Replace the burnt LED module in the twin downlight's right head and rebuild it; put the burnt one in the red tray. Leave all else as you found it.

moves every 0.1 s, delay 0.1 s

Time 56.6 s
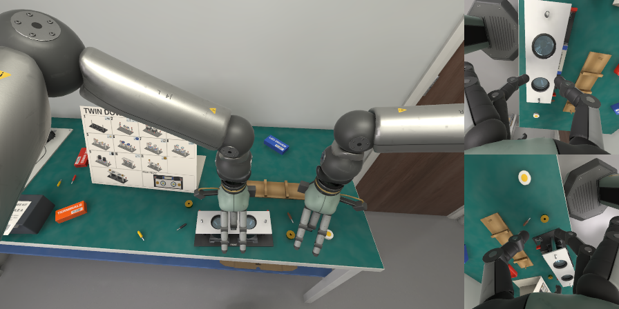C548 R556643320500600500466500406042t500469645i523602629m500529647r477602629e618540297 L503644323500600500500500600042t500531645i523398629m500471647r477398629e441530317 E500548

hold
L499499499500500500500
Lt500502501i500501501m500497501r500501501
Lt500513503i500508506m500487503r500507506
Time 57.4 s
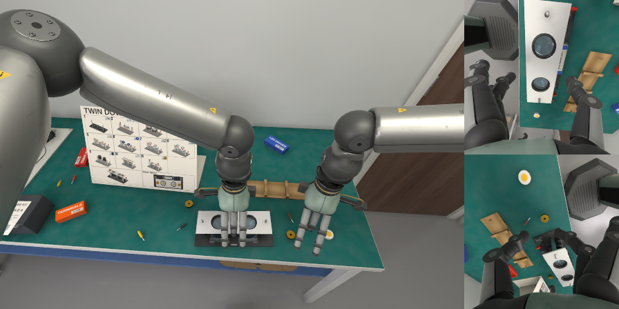C548 R556643320500600500466500406042t500469645i523602629m500529647r477602629e618540297 L503644323500600500500500600099t500558649i523417643m500441650r477417643e441530317 E500548

Lt500514496
hold
Lt500504498
L499503499t500499499i500504500m500503500r500503500
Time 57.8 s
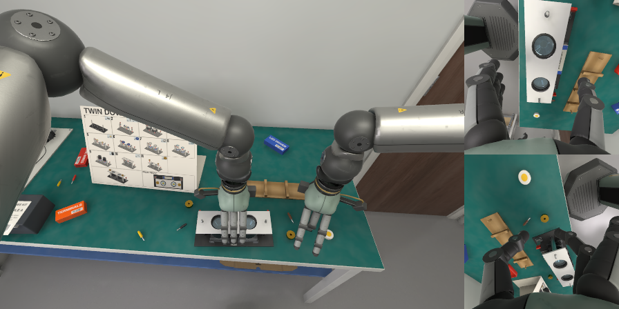C548 R556643320500600500466500406042t500469645i523602629m500529647r477602629e618540297 L503644323500600500500500600126t500574646i523426646m500427647r477426647e441530317 E500548

L500509499t500494500i500507500m500507500r500507500
L500514499t500491500i500509500m500509500r500509500
L500516500t500490500i500510500m500510500r500510500
L500517499t500491500i500510500m500510500r500510500
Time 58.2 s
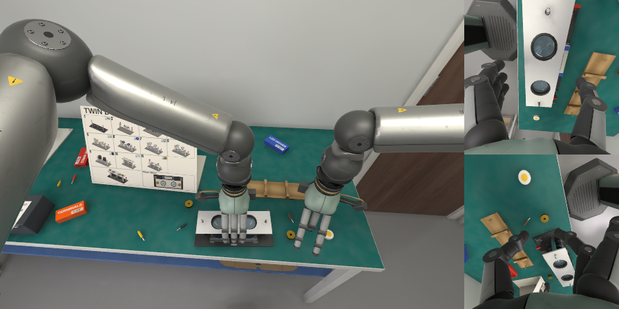C548 R556643320500600500466500406042t500469645i523602629m500529647r477602629e618540297 L504648323500600500500500600114t500567646i523435647m500435647r477435647e442532318 E500548

L499517499t500492500i500510500m500510500r500510500
L499517499t500494500i500511500m500510500r500511500
L499518499501500500500t500494499i500510499m500509499r500510499
L499515499t500493499i500504499m500503499r500504499
